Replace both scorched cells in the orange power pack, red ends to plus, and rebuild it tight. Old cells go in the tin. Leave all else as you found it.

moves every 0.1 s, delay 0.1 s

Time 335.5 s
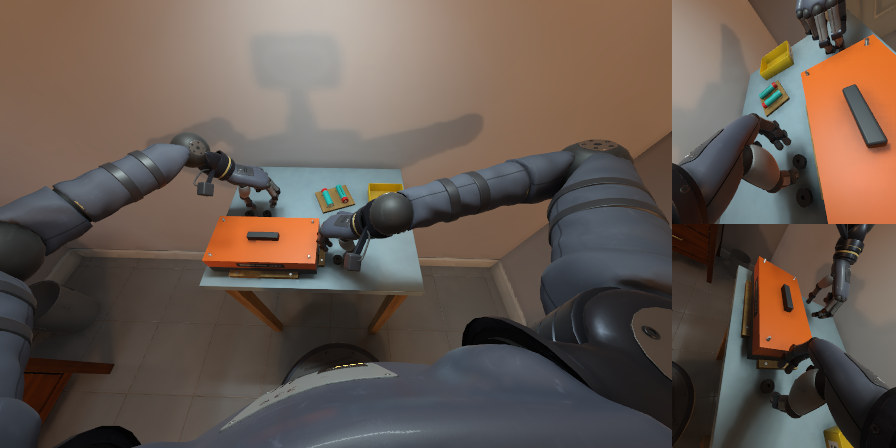C555 R499620317502600498421503561037t514522624i524574626m506573626r490540566l479539560e597561317 L446623356497600499404497471037t515479625i524428625m506428626r490460566l478461560e387563283 E486555

R453468509501534500500m500499500e427493536 L455470488
R439485511501535500500i500499500e409500532 L444470486
R433496512501535500500e402506520 L443469485500500499500
R433500512501534500500e401508506 L445467485500500499500
R439504510502533501500 L446467485500500499500
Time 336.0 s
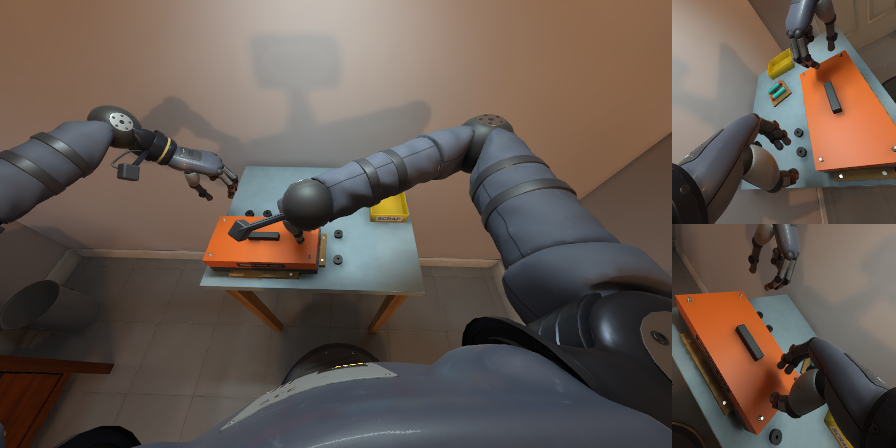C555 R470612323501600498472502596036t514522624i524572625m506572626r490540566l479539560e552561330 L419606349498600500404498471037t515479625i524428625m506428626r490460566l478461560e375555269 E486555

R450512508502530501500 L446467485
R465520505501523500500 L445468485
R484523503501511500500 L446468485499500499500
R497520501501503500500e495508497 L450469486e495487490
L460474489500500500500
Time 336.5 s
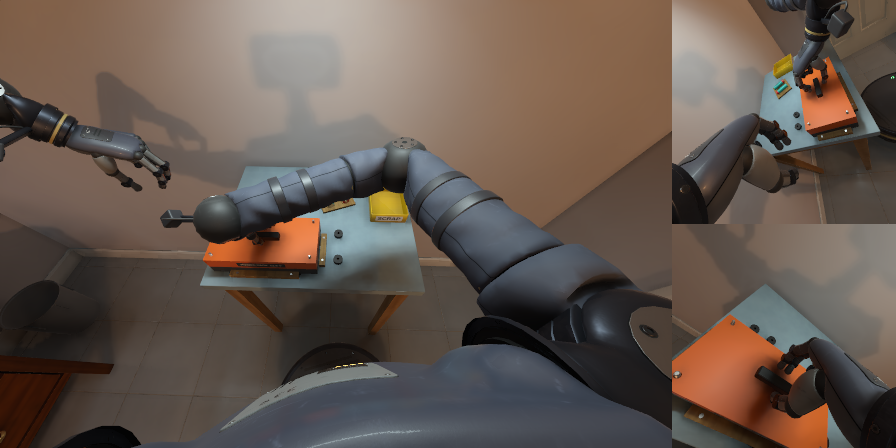C555 R454621326500600500505500600035t514522624i524572625m506572626r490540566l479539560e530568326 L390589341500600500404500470037t515479625i524428625m506428626r490460566l478461560e369550260 E486555

R501502500 L472481493
L486492496
hold
hold
hold
